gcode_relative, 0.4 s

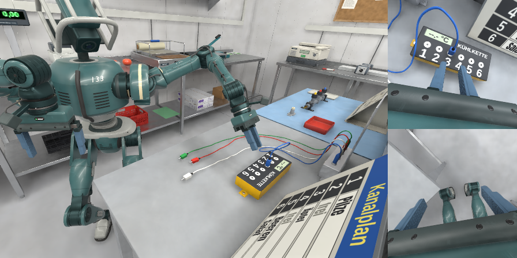R 416 8 144, 0 0 -100, 0 -100 0, 110. L 390 611 100, 54 33 -77, 61 -78 9, 26. Base. Camera 889 270 465, -85 19 -49, 19 98 6

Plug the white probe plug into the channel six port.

T2 G91 G1 X-2.4 Y-29.5 Z5.4 A-12.5 B3.4 C9.0 S25.8
